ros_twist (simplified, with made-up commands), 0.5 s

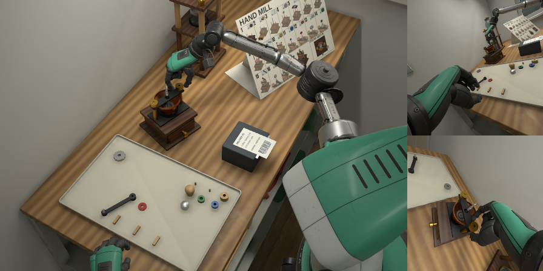R 587 -474 1016, 2 0 -100, 96 28 2, 15, tips 8 27 124, 22 70 125, 7 45 67, -10 41 59, -22 40 53. L 564 85 968, 1 -55 -83, -41 76 -51, 16, tips 15 -32 124, 21 -62 125, 4 -62 125, -13 -63 122, -28 -65 109. Base. Camera 256 473 2004, 16 -61 -78, -97 -25 -1

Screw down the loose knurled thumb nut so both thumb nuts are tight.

right_twist: {linear: {x: 0.000, y: 0.000, z: 0.000}, angular: {x: 0.00, y: 0.00, z: 0.00}}
right_gripper: {position: 0.000}
right_thumb: {thumb_x: 0.015, thumb_y: 0.031, thumb_z: -0.002}
right_index: {index_x: -0.006, index_y: -0.031, index_z: -0.006}
right_middle: {middle_x: 0.000, middle_y: 0.000, middle_z: 0.005}
right_ring: {ring_x: 0.000, ring_y: 0.000, ring_z: 0.002}
right_little: {little_x: -0.001, little_y: 0.000, little_z: 0.002}
left_twist: {linear: {x: 0.000, y: 0.000, z: 0.000}, angular: {x: 0.00, y: 0.00, z: 0.00}}
left_gripper: {position: 0.016}
left_thumb: {thumb_x: 0.000, thumb_y: 0.000, thumb_z: 0.000}
left_index: {index_x: 0.000, index_y: 0.000, index_z: 0.000}
left_middle: {middle_x: 0.000, middle_y: 0.000, middle_z: 0.000}
left_ring: {ring_x: 0.000, ring_y: 0.000, ring_z: 0.000}
left_little: {little_x: 0.000, little_y: 0.000, little_z: 0.000}
cmd_vel: {linear: {x: 0.000, y: 0.000}, angular: {z: 0.000}}
